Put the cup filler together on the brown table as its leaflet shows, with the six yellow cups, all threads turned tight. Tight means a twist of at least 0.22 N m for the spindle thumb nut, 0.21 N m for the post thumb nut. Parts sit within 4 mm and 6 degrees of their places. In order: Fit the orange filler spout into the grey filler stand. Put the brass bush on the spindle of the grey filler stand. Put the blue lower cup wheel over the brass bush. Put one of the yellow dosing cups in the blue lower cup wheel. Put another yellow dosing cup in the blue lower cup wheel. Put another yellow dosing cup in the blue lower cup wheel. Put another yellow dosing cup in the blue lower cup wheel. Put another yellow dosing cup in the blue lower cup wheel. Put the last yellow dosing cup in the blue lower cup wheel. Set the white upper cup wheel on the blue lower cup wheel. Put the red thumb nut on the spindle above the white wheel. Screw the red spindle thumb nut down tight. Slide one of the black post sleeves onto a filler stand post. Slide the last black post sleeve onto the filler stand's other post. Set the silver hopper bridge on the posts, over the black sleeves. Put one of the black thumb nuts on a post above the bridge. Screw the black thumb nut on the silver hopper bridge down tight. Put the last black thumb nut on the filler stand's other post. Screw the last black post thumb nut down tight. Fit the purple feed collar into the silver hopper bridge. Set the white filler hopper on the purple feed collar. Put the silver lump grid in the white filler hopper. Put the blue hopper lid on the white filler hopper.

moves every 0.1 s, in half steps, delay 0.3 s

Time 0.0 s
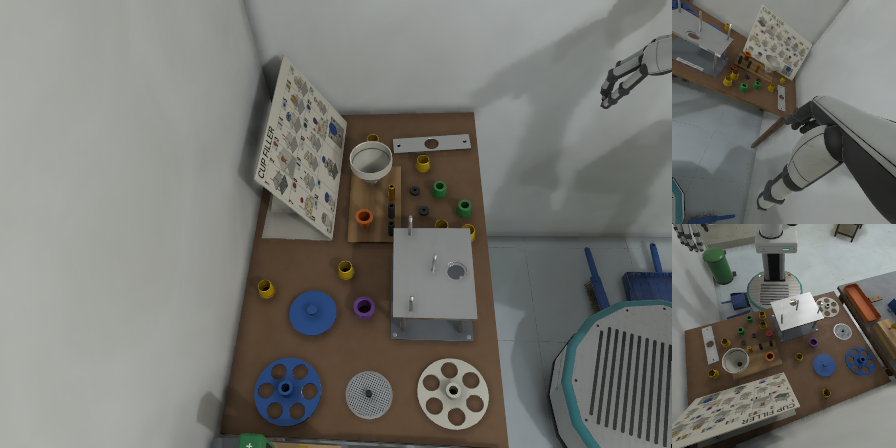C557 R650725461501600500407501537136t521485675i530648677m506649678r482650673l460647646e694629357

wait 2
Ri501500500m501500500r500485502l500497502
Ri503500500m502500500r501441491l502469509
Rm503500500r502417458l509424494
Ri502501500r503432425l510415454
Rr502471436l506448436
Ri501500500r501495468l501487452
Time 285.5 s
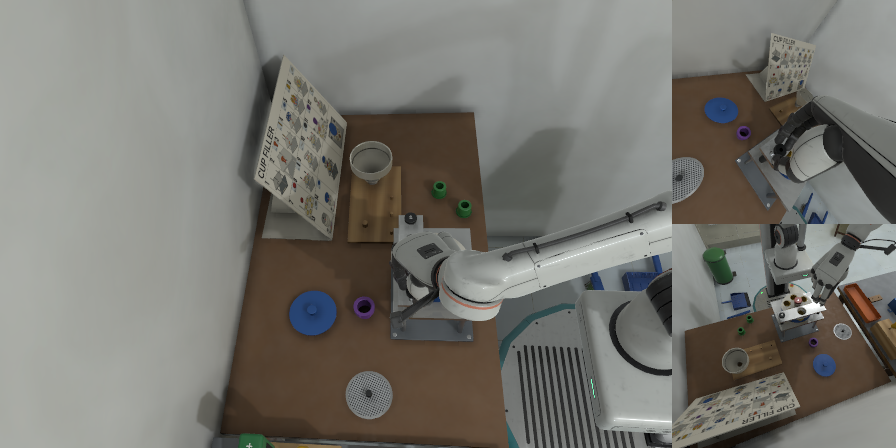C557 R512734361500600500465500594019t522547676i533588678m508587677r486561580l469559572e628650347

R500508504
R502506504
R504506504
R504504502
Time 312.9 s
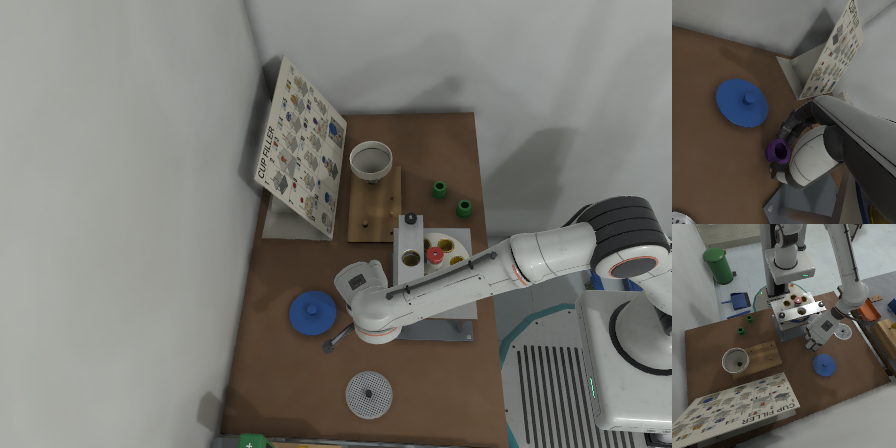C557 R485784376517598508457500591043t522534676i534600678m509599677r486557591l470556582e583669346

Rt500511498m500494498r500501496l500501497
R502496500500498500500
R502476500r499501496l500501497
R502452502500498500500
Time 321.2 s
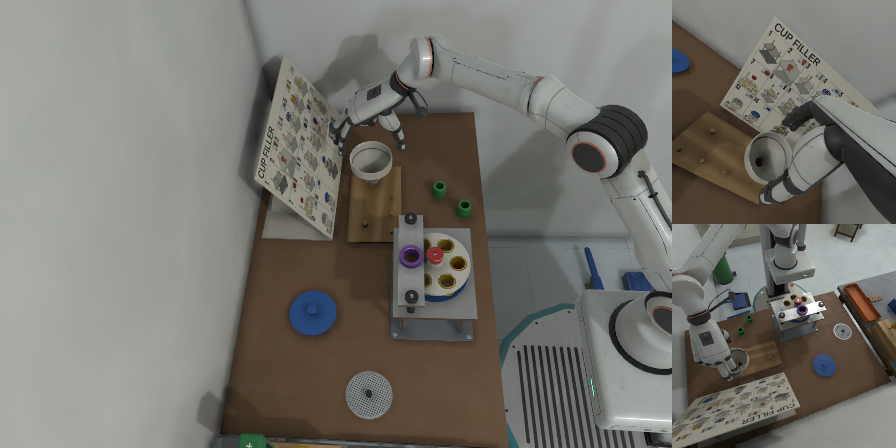C557 R496755473501600499400501507130t521491676i534642678m509642678r486557594l470556584e595679399

hold
R500498496
R501496494
hold
hold
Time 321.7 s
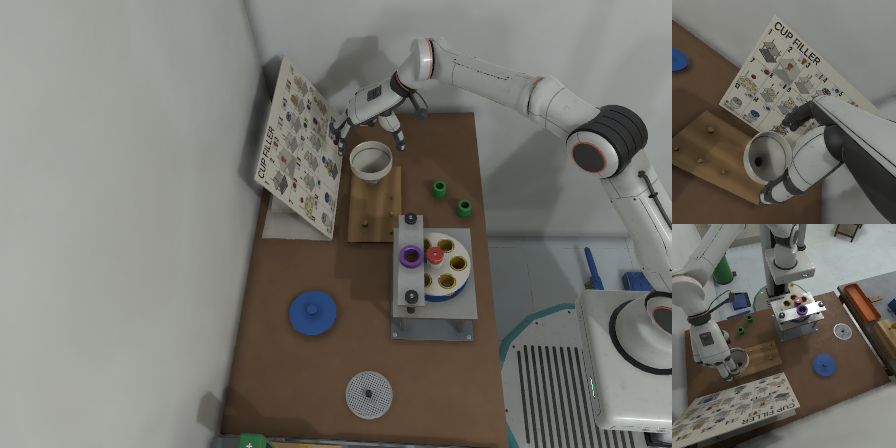C557 R496755474500600500400500508130t521491676i534642678m509642678r486557594l470556584e595679399

hold
R504510496
R504524496
R504536498
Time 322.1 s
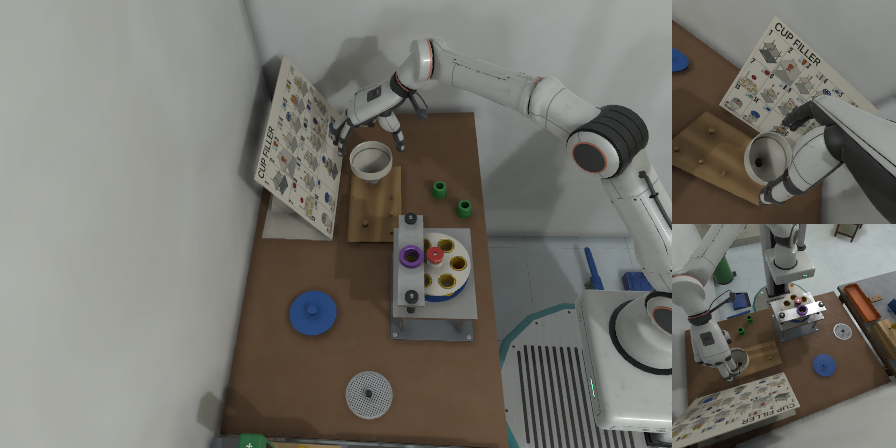C557 R495755473500600500400500508130t521491676i534642678m509642678r486557594l470556584e595678399

R502536498t501505501i500498500m500498500
R504532498i500496500m500495500
R502522498t500504500i500496500
R502510498t500503500i500501500m500499500r500500499
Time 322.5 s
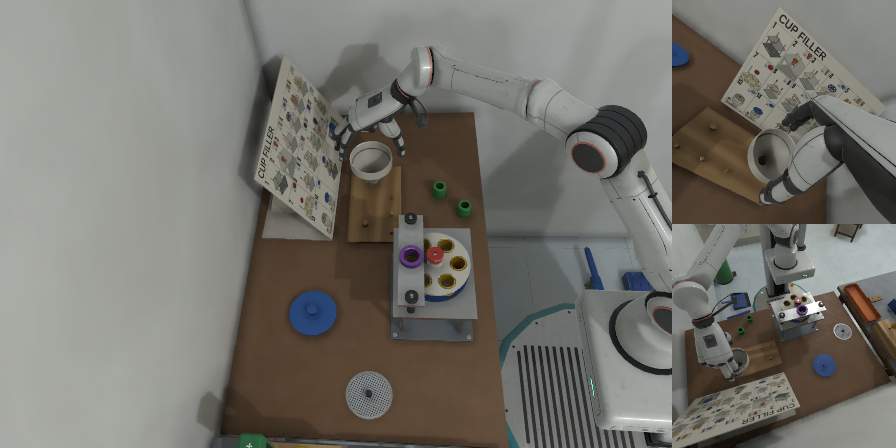C557 R496761473500600500400500507129t521491676i534642678m509642678r486557594l470556584e595679399

Rt500508501i500498501m500498500r500500497l501500498
Rt500499500i500499500m500499500r499500500l501500500
Rt500501500m500498500r500500501l500500501
Rt500501499i500499499m500495500
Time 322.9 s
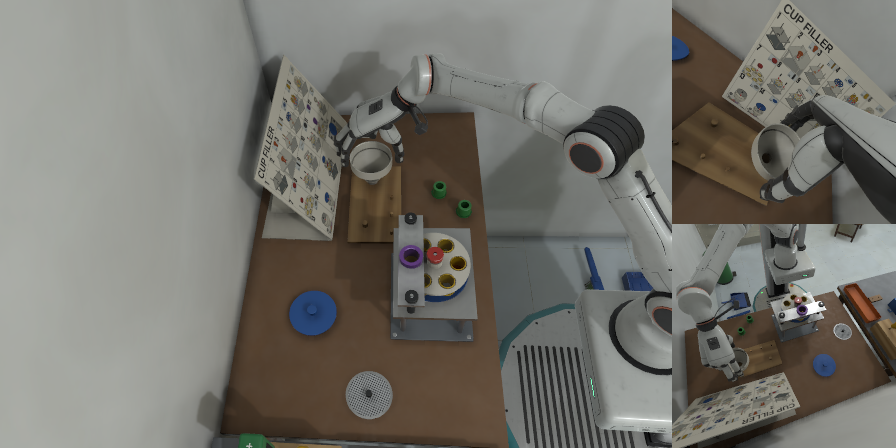C557 R496766473500600500400500507120t521497677i534639678m509638678r486557594l470556584e595680400

Ri500497500
Rt500503500i500496500m500495500
Rt500505500i500496500m500495500
Ri500496500m500495500
Rt500499500i500496500m500501500
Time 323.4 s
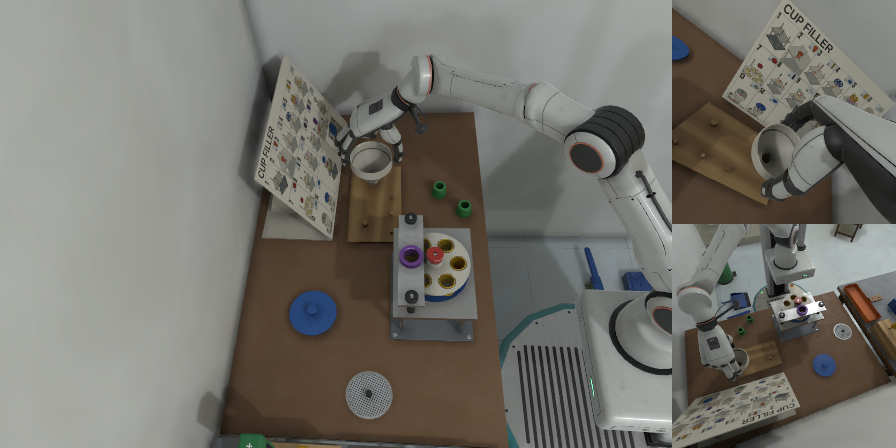C557 R496766473500600500400500507112t522501677i533635678m509633678r486557594l470555585e595679399

Rt500503500i501500500m500499500
Rt500510501i500498501m500496500r500500497l501500498
Rt500516501i499496501m500493500r500500496l501501496
Rt500516501i499493501m500492500r500500496
Rm500491499r500500496l501501496
